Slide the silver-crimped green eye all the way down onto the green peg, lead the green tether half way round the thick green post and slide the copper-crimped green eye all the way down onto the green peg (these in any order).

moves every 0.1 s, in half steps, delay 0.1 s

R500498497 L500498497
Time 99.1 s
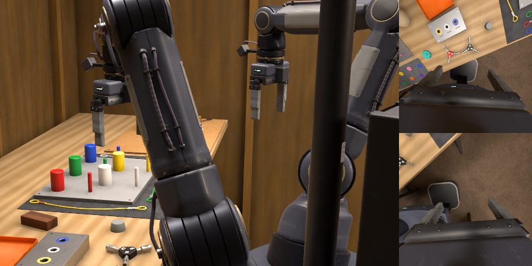C515 R544575588500600500561500579110e599512532 L460578534500600500561500579110e479511459

B501498501
B502493503
L501500499 B504487507
B507480511
B510474514
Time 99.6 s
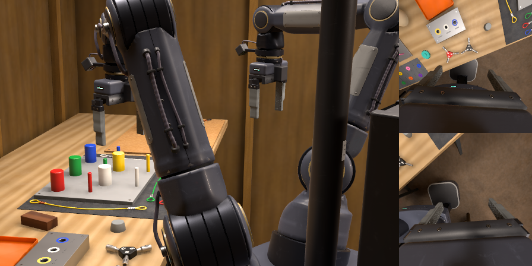C515 R543575593500600500559500580110e599512539 L460578537500600500559500580110e481511463

B512467517
B514461520
B516456523
B518451526
B520447528
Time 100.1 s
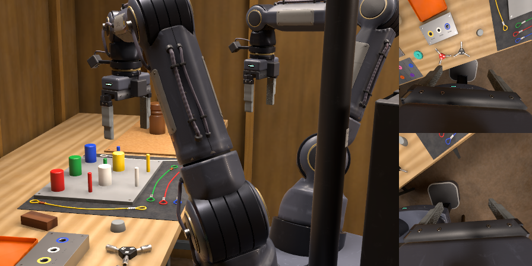C515 R540575615500600500553500585110e600512564 L461578553500600500553500585110e488511480

B522442530
B523438532
B524436533
B525434535
B526433535
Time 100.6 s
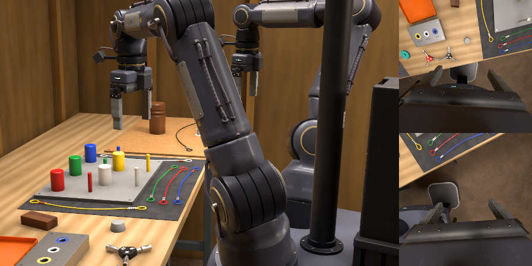C515 R531575647500600500542500591110e597512604 L461578576500600500542500591110e496511507

B526432536
B526431536
B526432536
B525434535
B525434535
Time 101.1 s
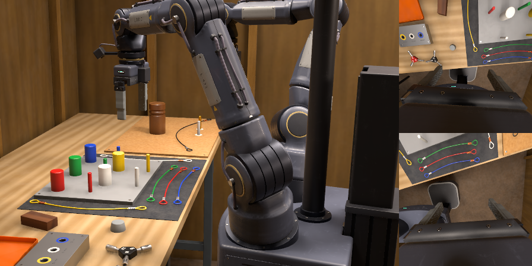C515 R517575681500600500530500595110e587512648 L457578601500600500530500595110e501511537

B524438533
B523440531
B521443530
B519448527
B518453525
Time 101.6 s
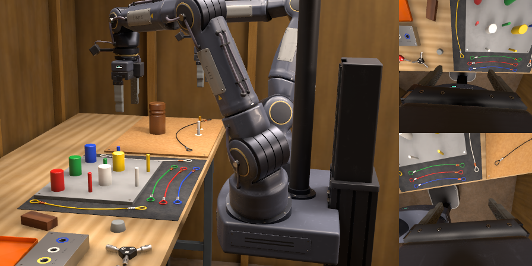C515 R501575709500600500519500598110e575512684 L451578623500600500519500598110e502511564

B516458522
B513463519
B511469516
B508476512
B506483509
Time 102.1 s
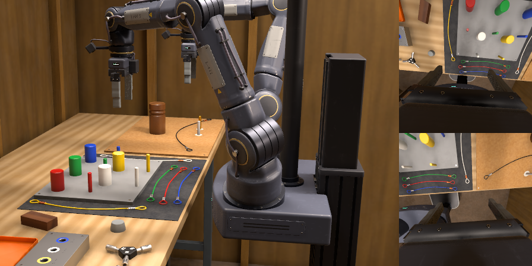C515 R490575724500600500512500599110e566512704 L446578635500600500512500599110e501510579

B504489506
hold
hold
hold
hold
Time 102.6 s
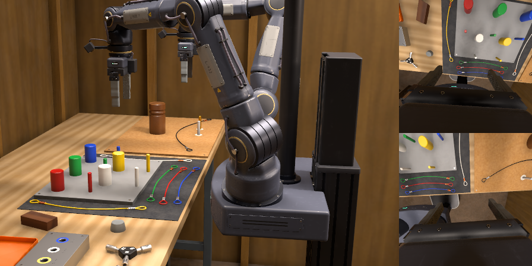C515 R489575726500600500511500599110e564512707 L445578636500600500511500599110e501510582

hold
hold
hold
R500508492500494500495 L506508497500508500495
R497520486500486500486 L511520497500516500486
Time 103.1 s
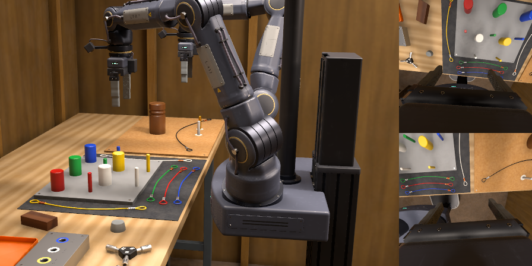C515 R488576726500600500509500600110e564511707 L445578636500600500513500599110e500511582

R492534479500476500500 L517534496500524500500
R490544475500470500477 L521542498500532500477
R490550472500466500500 L524546497500536500500
R490550472501466501490 L522546496501536501484
R489550471501466501500 L522546496501536501500
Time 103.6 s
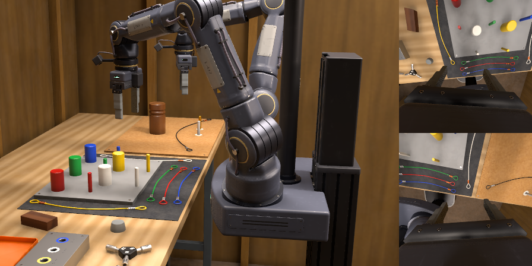C515 R485588720500600500482500598077e560510706 L450590636500600500541500591077e500510580

R490548472500466500491 L522546496500536500491
R490548472499466501500 L524548497500536500500
R490548472499468501491 L523548499500536500491
R490548472501468501500 L521546498500536500500
R489550471501466501490 L522546496500536500490
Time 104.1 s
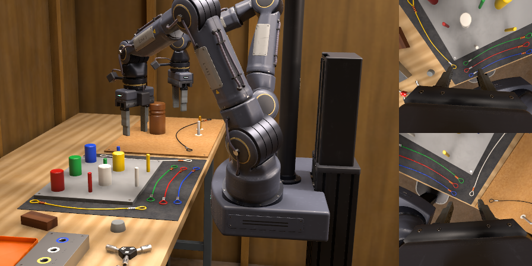C515 R482602713500600500452500588059e552508704 L456603636500600500569500572059e498511579

R487548472500466500500 L522546496500536500500
R489548474500466500491 L524546497501536499491
R490550472500466500500 L523548499501536499500
R490548472499468501492 L521546498501536501492
R490550475499468501500 L521546498501536501500
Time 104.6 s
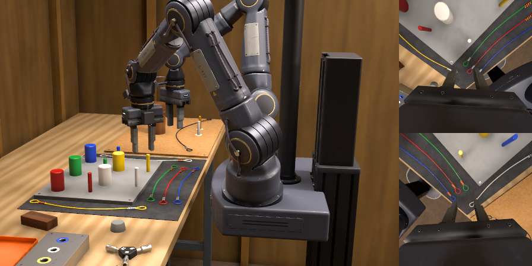C515 R479615706500600500427500569032e539507700 L461616636500600500589500545032e494513580

R492552476501466501494 L521550498500534500494
R492556479501466501500 L518556498500534500500
R495562482500466500500 L515562498500534500500
R495566487499468501500 L510566498500534500500
R497568492499470501500 L507568498500532500500
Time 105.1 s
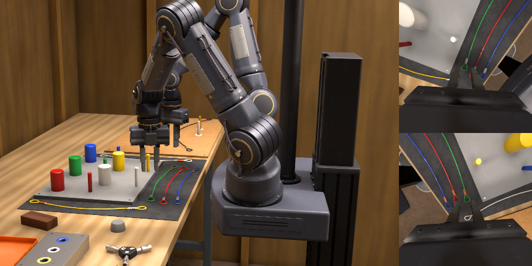C515 R476632701500600500410500543026e522510697 L465632635500600500599500514026e487518584

R501554496500478500500 L504554498501524501500
R503534497500486500497 L503534497501514501497
R504514498501492501497 L503514497500506500497
R501504499501498501497 L501504499500502500497
R501498499500500500497 L500500500500500500497
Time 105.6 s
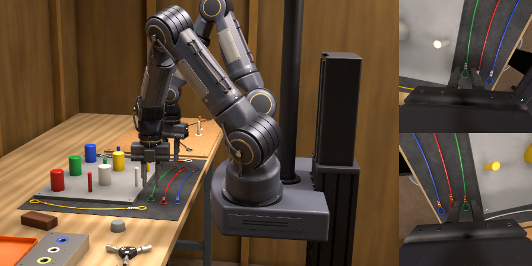C515 R476641701500600500405500531023e513513697 L466641635500600500600500501023e483522588

hold
L501498499
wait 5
R501498499
R501496499 L503498497
hold
hold
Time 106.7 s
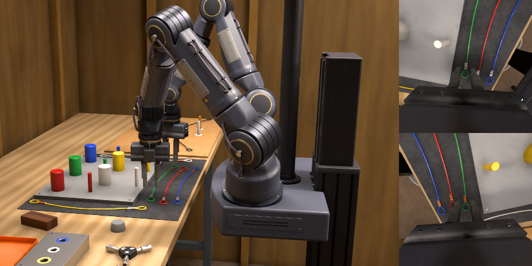C515 R476640700500600500405500531023e514513698 L466641635500600500600500501023e483522588

hold
R501508499 L503508500
R503518497 L503516500501498501500
R503528497 L503526500
R504532498 L503532500
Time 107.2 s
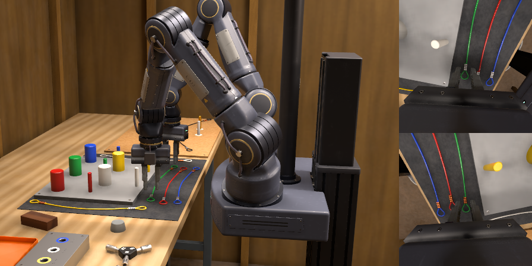C515 R476644700500600500405500531023e510514697 L466644635500600501600500502023e482523590

R503530500 L503530497
R501522499 L501520499
R501510499 L501510499
L501502499
hold
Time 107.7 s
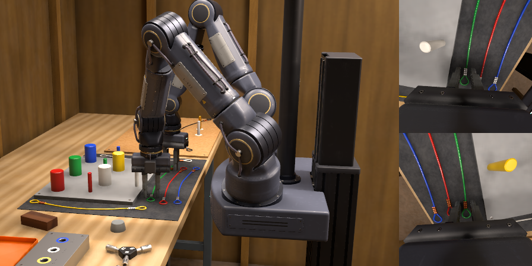C515 R476649700500600500405500531023e505517698 L466649635500600500600500502023e480526593

R501498499500500500477 L501498499500500500477
hold
hold
hold
hold
hold
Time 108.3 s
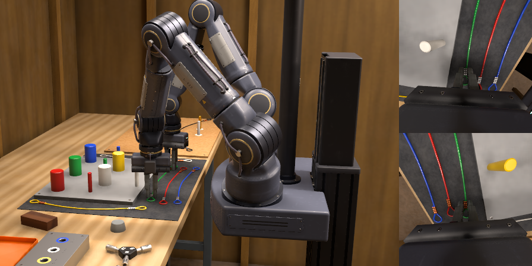C515 R476649700500600500405500531009e505517698 L466649635500600500600500502009e480526593

hold
hold
R501486499e510492492 L501486499
R501470499500502500500e525482490 L503470500500498500500
R497444497501504501500 L507446498500488500500
R491424498500506500500 L511426499500478500500
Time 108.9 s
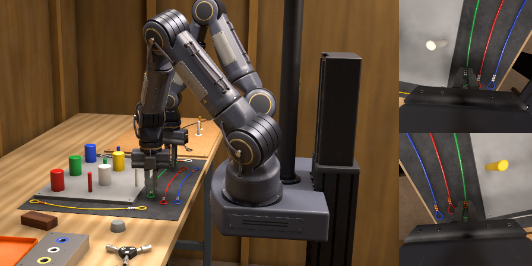C515 R476643700500600500405500532009e511514696 L466643635500600500600500506009e483523589

R484416499500510500500 L510416501500470500500
R477426501500512500500 L506426503500466500500
R465444500500512500500 L495444506500462500500
R455464502500512500500 L486464509499462499500
R449480502500512500500 L479478511499462499500
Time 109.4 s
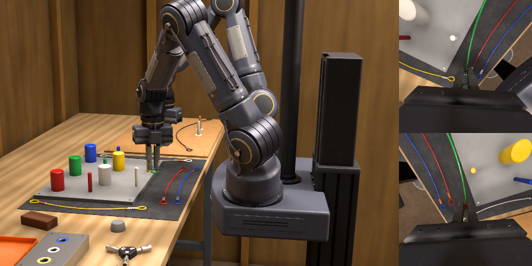C515 R468626701500600500409500542009e521509696 L466626637500600500593500537009e492515584

R449488502500510500500 L477488514500464500500
R448490501500510500500 L477492514501462501500
R449494502500512500500 L477496514501464501500
R450498501500512503500 L477498514500464500500
R449500499500512503500 L475498515500464500500
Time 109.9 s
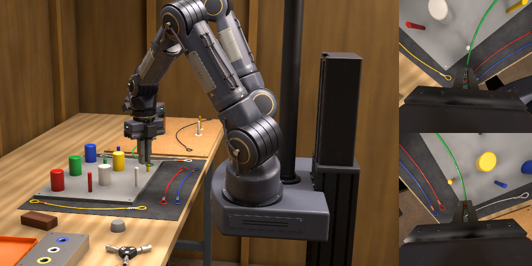C515 R454624702500600500414500551009e512513694 L459624641500600500575500566009e491516589

R449498499500512500500 L475498518500462500500
R450498498500510500500 L474498517501462501500
R452498497501510501500 L475500518501464501500
R452498497501512501500e462520482 L474500517500464500500
R450498495500512500500e460522482 L474500520500462500500
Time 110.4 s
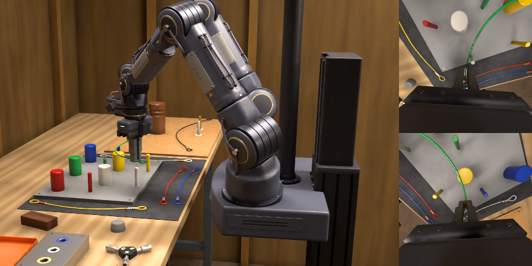C515 R440624701500600500420500560009e502517690 L452624646500600500548500588009e490519595

R450498495500512500500 L473498518500462500500
R453498495499512501500 L473498521500464500500
R456498495500512503500 L471500520501464501500
R456498495501510501500 L473500521501462501500
R456498492500510500500 L471502520500462500500
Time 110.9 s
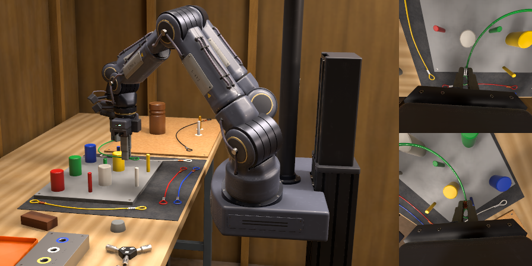C515 R427624700500600500427500568009e493523688 L444624651500600500515500599009e488523602

R456500492500512500500 L468502523500464500500
R454500494500512500500 L468502523500464500500
R457498493500512500500 L470502521500464503500
R459498492499512501500 L468504523500462503500
R461498492500510503500 L467502521501464501500
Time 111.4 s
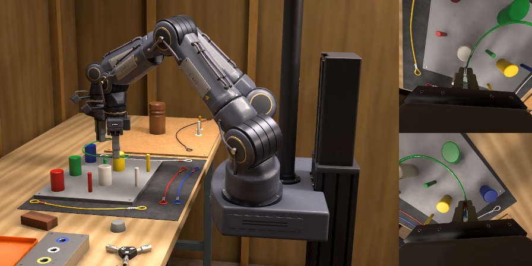C515 R415624699500600500435500576009e484531685 L435625658499600500480500598009e485529610

R461498492501510501500 L467502521500464500500
R461498492500512500500 L467504521500464500500
R461498492500512500500 L466504523500464500500
R467498494500510500500 L470502518501468501500
R476498494500508500500 L479500514501476501500
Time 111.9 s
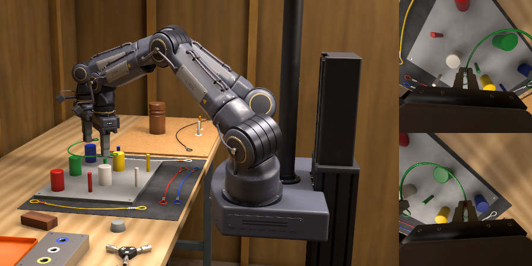C515 R404624697500600500443500582009e477539684 L426626664500600500449500586009e481538617

R488498495 L489500506501488501500
L499500501500496500500
hold
hold
R490498508 L490498505
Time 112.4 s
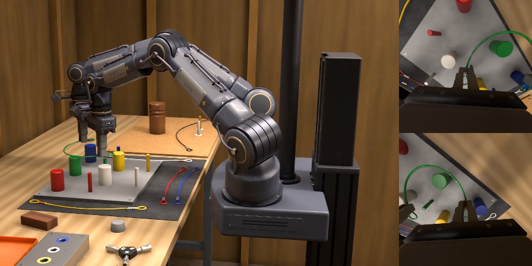C515 R402624697500600500444500583009e476541684 L424627665500600500444500583009e481540618

R481498515 L479502511
R477502517 L477516514
R479500514 L481528515
R490500508 L490534508
L497538500
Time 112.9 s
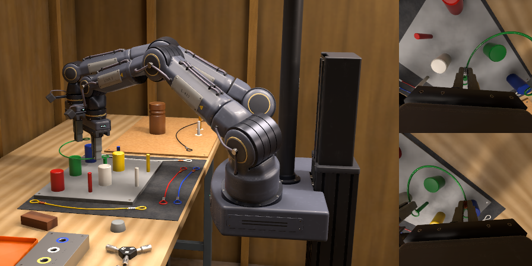C515 R397625701500600500444500583009e472548686 L419632669500600499444500583009e477548622

R503500497 L503548497
L503556497
R501502499 L501548499
L501534499
L501516499
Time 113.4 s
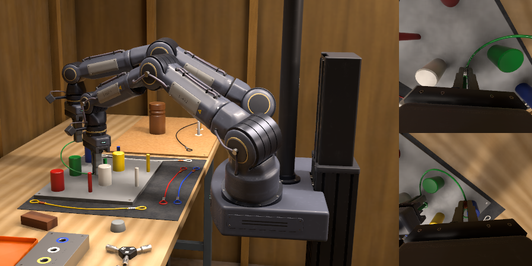C515 R397625701500600500444500583009e472548686 L419645669500600500444500583009e475554623

L503504497
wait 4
R503498497
hold
hold
hold
L501500499500500500526
R504498498
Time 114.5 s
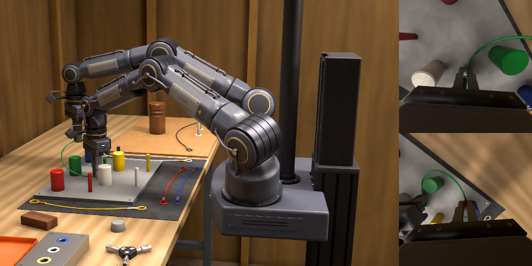C515 R397625701500600500444500583009e472548686 L419645669500600500444500583009e475554623

hold
hold
hold
hold
hold
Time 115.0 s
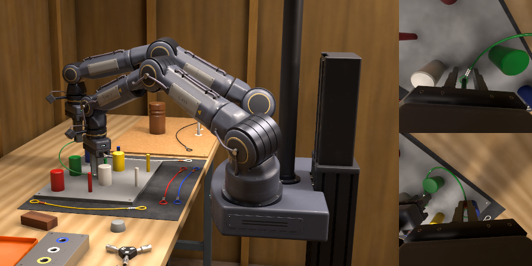C515 R397625701500600500444500583009e472547686 L419646669500600500444500583035e475555623

hold
L503490497
L503478497
L501456499
L501430499
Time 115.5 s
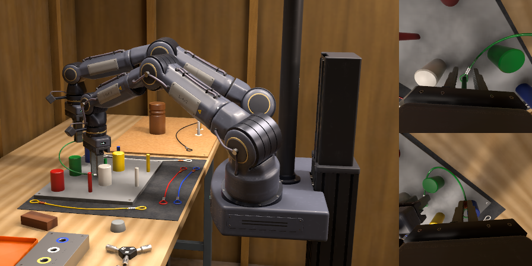C515 R397625701500600500444500583009e472547686 L419641669500600500444500583035e475552623

R504498496500506500500 L502410491500500500506
R508498491501514501500 L508406480
R512496487501524501500 L515422454500500500528
R518496484500532500500 L525448422
R519498482500538500500 L532466399500500500540
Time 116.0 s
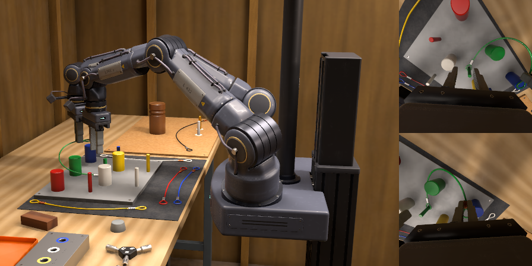C515 R399625699500600500459500591009e474544684 L421621660499600500444500583052e481536614

R519498482500538500500 L535476394501500499533
R519498482500538500500e505488477 L532478397500500500538
R519500482500538500500 L531480401
R519500482500538500500 L525484422499500499515
R518500484500538500500 L516488447
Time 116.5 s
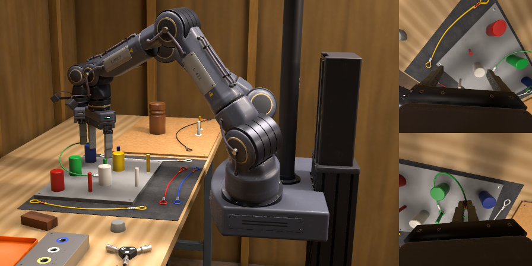C515 R404625694500600500494500600009e476540678 L429615634499600500444500583110e489520596

R518500484500538500500 L509494473
R520500483500538500500 L505496488
R520500481500538500500
R519500482500538500500
R519502482500538500500
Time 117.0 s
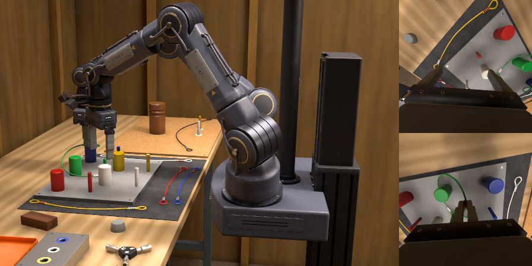C515 R408626690500600500529500596009e479536673 L430615630500600500444500583110e490519594

R522502482500538500500
R520502481500538500500
R519502482500538500500
R520504481500538500500
R520504481500538500500
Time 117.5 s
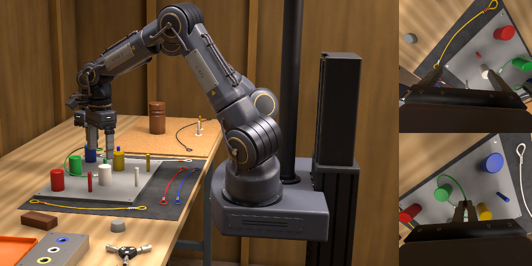C515 R413627685500600500561500579009e482533668 L430615630500600500444500583110e490519594

R519502485500534500500
R516500485500528500500
R511500491501520501500e503500481
Re501502487
hold
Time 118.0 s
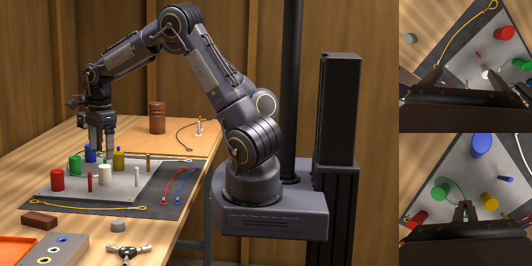C515 R417628682500600501577500564009e483532664 L430615630500600500444500583110e490519594

hold
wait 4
R510500492
R518502484
R520510481
R518520484
